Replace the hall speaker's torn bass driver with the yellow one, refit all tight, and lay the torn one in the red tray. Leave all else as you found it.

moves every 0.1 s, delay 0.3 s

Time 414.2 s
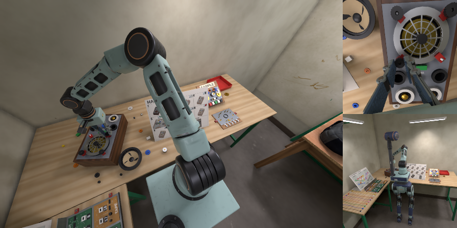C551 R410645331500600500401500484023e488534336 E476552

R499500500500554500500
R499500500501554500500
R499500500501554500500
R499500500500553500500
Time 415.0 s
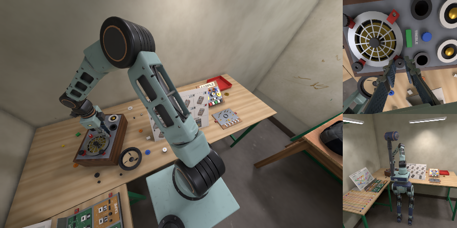C551 R410645331500600500480501598023e481525323 E476552

R499499500501553501500
R499499500501553501500
R499499500500553500500
R499499500500554500500e494497487
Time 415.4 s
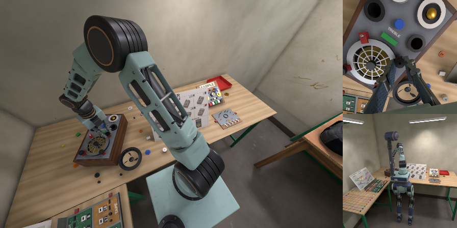C551 R410645331500600499558500581023e478522316 E476552

R499499500500554500500
R499499500500554500500
R499499500501553500500
R499499500501553500500
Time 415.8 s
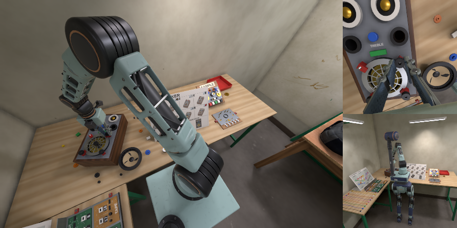C551 R410645331500600500600500504023e475520309 E476552

R500499500500553500500
R500499500500554500500
R500499500500553500500
R500499500500554500500
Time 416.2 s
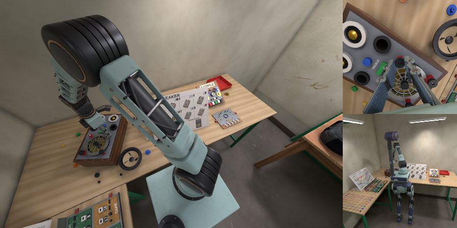C551 R410646331500600500572500430023e471519303 E476552

R500499500500554500500
R499499500500542500500
R499499500500520500500
R499499500500505500500
